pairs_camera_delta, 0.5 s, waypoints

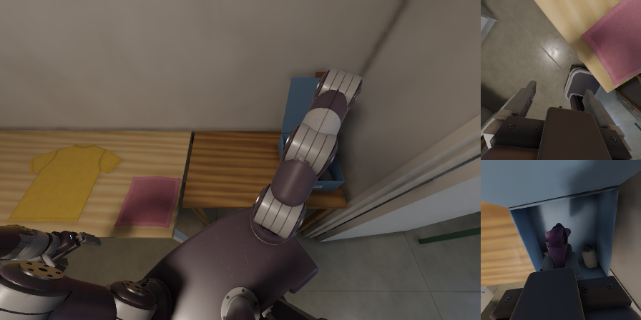R 334 -110 872, -1 53 85, 100 0 1, 19. L -538 309 620, 1 53 85, 80 -52 31, 94. Base. Head -33 58. Camera 872, 0 -53 -85

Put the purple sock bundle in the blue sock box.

R: position x=-3 y=+55 z=+91 rotation rx=+0.2 ry=+0.9 rz=+0.7 grip=-8 | L: position x=+0 y=+0 z=+0 | base forward=+0 left=+0 turn_left=+0.0
